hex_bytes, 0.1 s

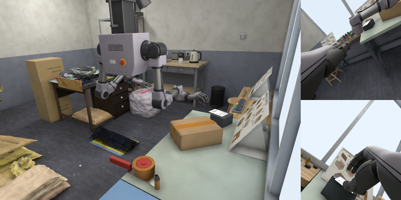R 413 527 1318, 67 57 -47, 47 -82 -33, 28, tips 15 25 124, 22 68 125, 5 69 125, -13 69 122, -33 70 109. L -99 513 1621, 27 96 -5, -94 28 18, 29, tips 55 -104 75, 30 -143 97, 5 -154 102, -20 -141 102, -45 -123 84. Base. Camera 646, -1 35 94, 100 3 0

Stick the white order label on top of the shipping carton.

7F27D0821800800800B5C800800800800800800800800800800800800800800800800800800800800800B20800800800800800800800800800800800800800800800800800800
